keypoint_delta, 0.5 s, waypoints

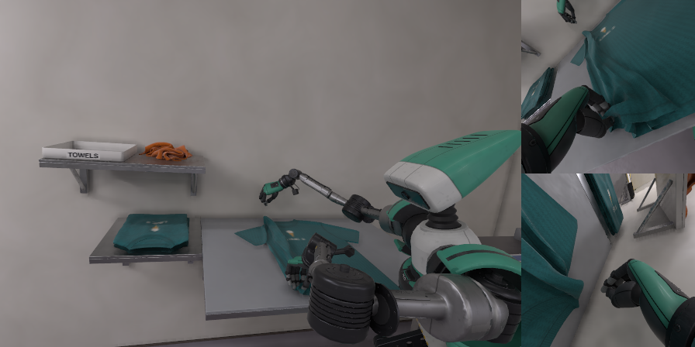R 69 424 1415, -14 88 45, -97 -4 -22, 0, tips 13 53 119, 21 50 123, 3 54 124, -12 54 122, -28 56 109. L 183 519 831, -1 100 1, 25 2 -97, 0, tips 16 -44 122, 20 -59 125, 5 -59 125, -13 -53 121, -28 -55 109. Base. Camera 1354, 2 19 98, 100 -9 0

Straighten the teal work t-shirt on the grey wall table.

R506515488514500503487499496t502481505i500510502m501505501r500507500l500507500 L499503500501500498501501498t503475487i499518493m500510496r500500500l500500500 B500500500
